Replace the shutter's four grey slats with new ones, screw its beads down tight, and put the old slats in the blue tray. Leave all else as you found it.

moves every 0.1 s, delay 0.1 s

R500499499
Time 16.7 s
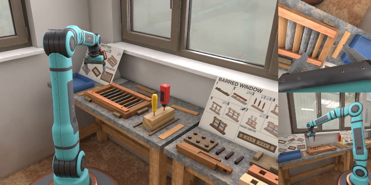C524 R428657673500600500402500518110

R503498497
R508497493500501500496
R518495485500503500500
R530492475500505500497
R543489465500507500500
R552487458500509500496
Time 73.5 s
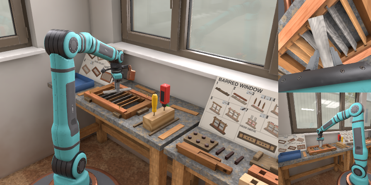C524 R462679657500600499472501596035

R442498557500523500500
R442497557500523501500
R443498557500523501500
R443497557501523501500
R443498557501523500500
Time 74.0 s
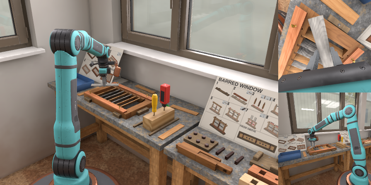C524 R437678682500600499507501600035

R443498557501523500500
R443498557500523501500
R443498557500523501500
R443497557501523501500
R443498556501523500500
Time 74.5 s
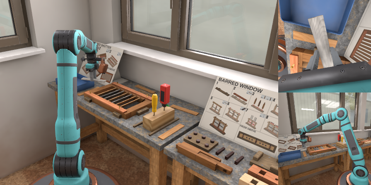C524 R416678703501600499536501593035

R443497556501523500500
R444499555500523501500
R450504550500521501500
R458510542501517501500
R472514528501511501500
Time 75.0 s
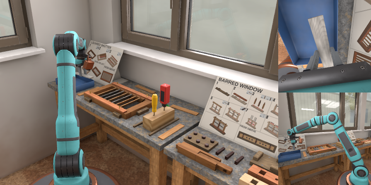C524 R393678725501600499563500577035

R485515515501506501500
R494511505
hold
R500501499
hold
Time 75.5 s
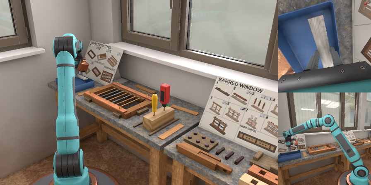C524 R386683733500600500571500570035

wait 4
R501498499
hold
hold
R501503499
R501511499
R501523499
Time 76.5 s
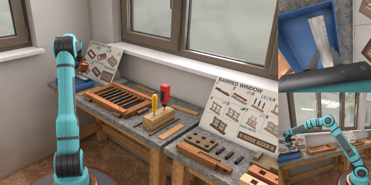C524 R386684733500600500571500571035

R501531499
R501531499
R501524499
R501514499
R500505499500500500510
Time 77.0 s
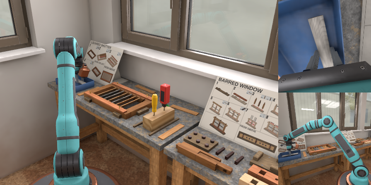C524 R386695733500600500571500571035

hold
R500499499
hold
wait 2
R501492499
R501484499
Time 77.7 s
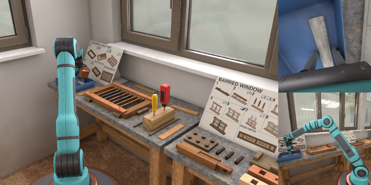C524 R386696733500600500571501571045

R501469499
R502457498
R507450493502497500500
R515450485504493500497
R529465471507487500500
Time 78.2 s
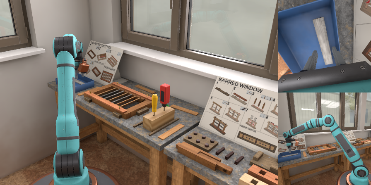C524 R387683732500600500570500572042

R541482459510481500497
R550496451512477499500
R553502447513475499497
R554504446514474499500
R554504445514474500500
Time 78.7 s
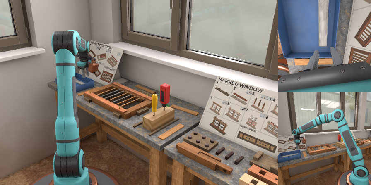C524 R404677715498599515547488587036

R554504445514474500500
R554504445513474499495
R553504445513474499500
R552504445513474499500
R552504445514474499500
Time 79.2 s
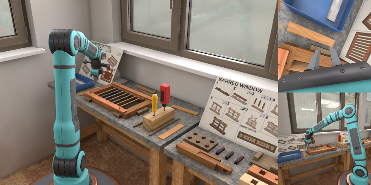C524 R426680694488594531513471595031

R552504445514474499495
R552504444514474499500
R552503444514474499497
R552503444514474499500
R551503444514474499500
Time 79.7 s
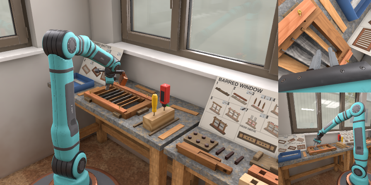C524 R447681672475587542480453586023

R551504444513474499500
R550504445513474499496
R546504449512476499500
R540504455511479499500
R526507470508485499500
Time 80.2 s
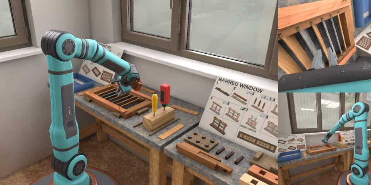C524 R467683650460579546453439564019

R512510484505490499500
R502509495
R499505499
hold
hold
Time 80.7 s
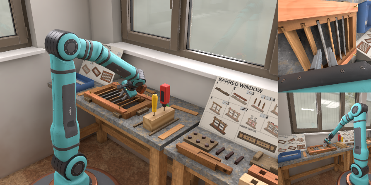C524 R472687645455577546446436554019

hold
hold
hold
R498499500
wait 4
R496504502
R493509506
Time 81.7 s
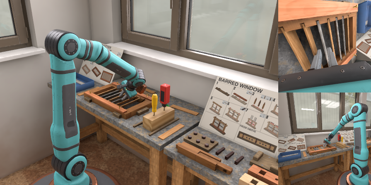C524 R472687645455577546446436555019

R490513508
R490514509
R493510506
R496505503
hold
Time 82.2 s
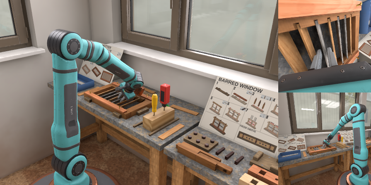C524 R469692648455577546446436555019

hold
R499499499500500500481
hold
hold
hold
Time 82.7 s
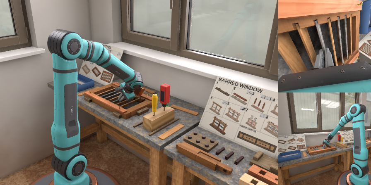C524 R469692648455577546446436555006

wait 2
R502494497
R505488493
R511478488
R513471485500499500500
R503467490500495499500
R487467501500489499500
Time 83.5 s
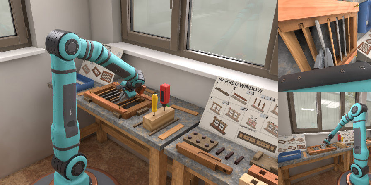C524 R472687645455577546446436555006

R465470517501482498500
R450477529500478497500
R440482536500475497500
R436484539500474497500
R435485540500474498500
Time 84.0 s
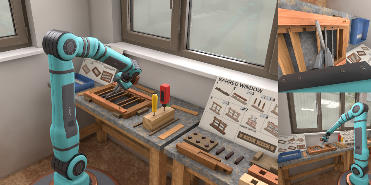C524 R459676651449579534433438541006

R435485541500474498500
R435486541500474498500
R434487541501474498500
R434490540501473497500
R434494541501473497500
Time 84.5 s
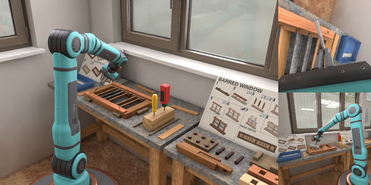C524 R431671669443581512420442511006

R435498541500473497500
R436501541500474498500
R436505541500474498500
R436508541500474498500
R436510541500474498500
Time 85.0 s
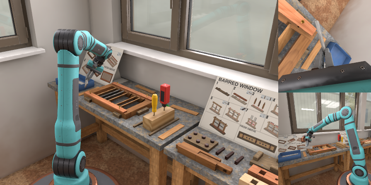C524 R408670684445584493418445483006

R437511541500474497500
R438511541500474497500
R440511540500474497500
R444510537500476498500
R451508533500479498500
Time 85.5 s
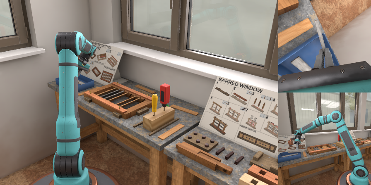C524 R380675702457586472429449452006

R463506525500484499500
R474503517500489499500
R486501508
hold
hold
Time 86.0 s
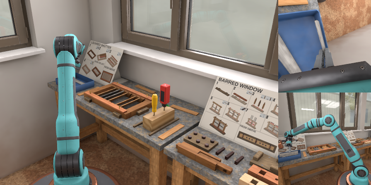C524 R367678711465587465438450440006

hold
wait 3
R503498499
hold
hold
hold
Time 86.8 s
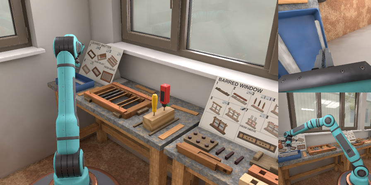C524 R368678711465587465438450440006

hold
R501504499
R501511499500499500500
R501522500
R501530500
R501530500
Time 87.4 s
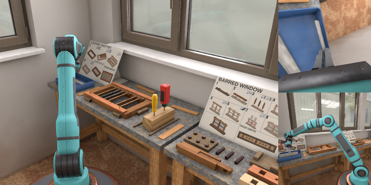C524 R368681711465587464438450439006

R501525499
R501514499
R500506499500500500516
hold
hold
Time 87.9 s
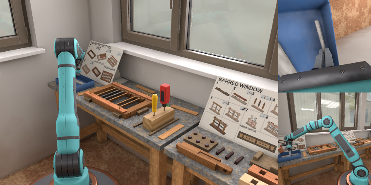C524 R368691711465587464439450439018

hold
hold
hold
hold
hold
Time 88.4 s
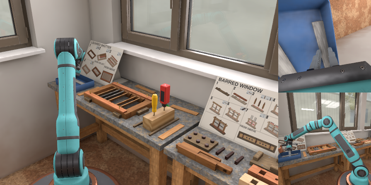C524 R368691711465586464439450439022

R501492499
R501484498
R503468498500501500500
R507457495500503500500
R523460485500511501500
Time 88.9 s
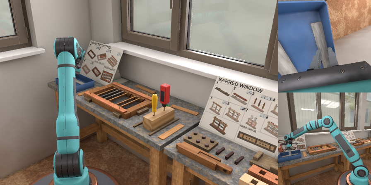C524 R368687711465586464438450439022

R540472474500520502500
R555485464501528504500
R562494460501532504500
R564498459501533504500
R565500459500533504500
